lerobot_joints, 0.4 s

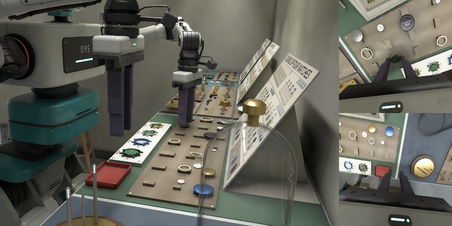R joints 126 60 -105 103 -69 102 -142, 419 -317 143, 0 0 -100, 8 -100 0, 29. L joints 109 40 -105 109 103 -83 56, 423 158 23, 0 0 -100, -18 -98 0, 42. Torso joints 268. Base. Camera 675 -837 332, -29 92 -27, 95 31 4
{"right_j1.pos": 126.3, "right_j2.pos": 60.0, "right_j3.pos": -105.5, "right_j4.pos": 102.6, "right_j5.pos": -68.8, "right_j6.pos": 102.0, "right_j7.pos": -142.3, "right_grip.pos": 23, "left_j1.pos": 109.4, "left_j2.pos": 39.7, "left_j3.pos": -104.9, "left_j4.pos": 109.3, "left_j5.pos": 103.4, "left_j6.pos": -83.1, "left_j7.pos": 56.4, "left_grip.pos": 33, "t1.pos": 268.4, "forward.pos": 0.0, "left.pos": 0.0, "turn_left.pos": 0.0}

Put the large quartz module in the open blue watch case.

{"right_j1.pos": 126.4, "right_j2.pos": 60.0, "right_j3.pos": -105.4, "right_j4.pos": 102.5, "right_j5.pos": -68.8, "right_j6.pos": 102.1, "right_j7.pos": -142.4, "right_grip.pos": 23, "left_j1.pos": 109.6, "left_j2.pos": 39.7, "left_j3.pos": -105.3, "left_j4.pos": 109.4, "left_j5.pos": 103.4, "left_j6.pos": -82.8, "left_j7.pos": 56.4, "left_grip.pos": 14, "t1.pos": 267.8, "forward.pos": 0.1, "left.pos": -0.1, "turn_left.pos": 0.0}
